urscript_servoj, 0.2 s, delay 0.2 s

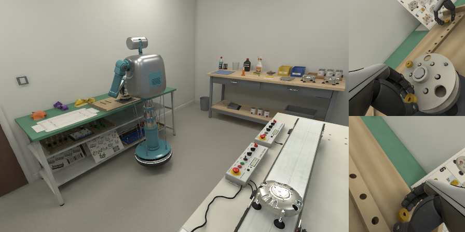R joints 68 35 -100 50 95 -21 -8, 602 -300 27, 0 0 -100, 94 35 0, 35, tips 15 22 124, 23 72 125, 7 72 125. L joints 22 19 -51 117 0 -88 47, 399 62 107, 0 0 -100, -99 13 0, 17, tips 15 -29 124, 24 -61 125, 6 -63 125. Torso joints 410. Base. Camera -1534 1246 739, 62 -67 -41, -75 -66 -4
servoj([1.1826, 0.6089, -1.7482, 0.8643, 1.6635, -0.3616, -0.1450]) # right
rq_move(162) # right
set_thumb([0.015, 0.022, 0.124]) # right
set_index([0.023, 0.072, 0.125]) # right
set_middle([0.007, 0.072, 0.125]) # right
servoj([0.3883, 0.3258, -0.8911, 2.0468, -0.0008, -1.5344, 0.8245]) # left
rq_move(209) # left
set_thumb([0.015, -0.029, 0.124]) # left
set_index([0.024, -0.061, 0.125]) # left
set_middle([0.006, -0.063, 0.125]) # left
set_torso([0.410])
set_base([0.000, 0.000, 0.0000])

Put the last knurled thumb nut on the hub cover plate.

servoj([1.1825, 0.6078, -1.7465, 0.8616, 1.6659, -0.3631, -0.1483]) # right
rq_move(199) # right
set_thumb([0.015, 0.030, 0.124]) # right
set_index([0.023, 0.066, 0.125]) # right
set_middle([0.007, 0.064, 0.125]) # right
servoj([0.3865, 0.3263, -0.8924, 2.0405, -0.0010, -1.5292, 0.8250]) # left
rq_move(248) # left
set_thumb([0.016, -0.040, 0.122]) # left
set_index([0.023, -0.056, 0.124]) # left
set_middle([0.006, -0.058, 0.123]) # left
